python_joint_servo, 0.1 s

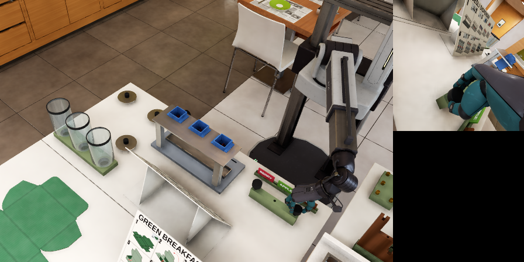R joints -28 83 161 -37 -83 93, 678 216 874, 0 0 -100, 51 -86 0, 32, tips 15 20 122, 24 66 123, 6 69 123, -8 28 66, -17 30 57. Torso joints 654. Base. Camera 1526 330 2067, -55 -40 -73, -63 77 6
arm.servo_j([-0.496, 1.445, 0.161, -0.651, -1.448, 1.620])
arm.gripper.move(0.032)
arm.move_thumb(0.015, 0.020, 0.122)
arm.move_index(0.024, 0.066, 0.123)
arm.move_middle(0.006, 0.069, 0.123)
arm.move_ring(-0.008, 0.028, 0.066)
arm.move_little(-0.017, 0.030, 0.057)
torso.move(0.654)
base.move(0.000, 0.000, 0.000)

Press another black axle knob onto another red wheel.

arm.servo_j([-0.496, 1.463, 0.159, -0.650, -1.463, 1.609])
arm.gripper.move(0.017)
arm.move_thumb(0.016, 0.031, 0.120)
arm.move_index(0.023, 0.061, 0.122)
arm.move_middle(0.006, 0.063, 0.121)
arm.move_ring(-0.008, 0.028, 0.065)
arm.move_little(-0.017, 0.031, 0.057)
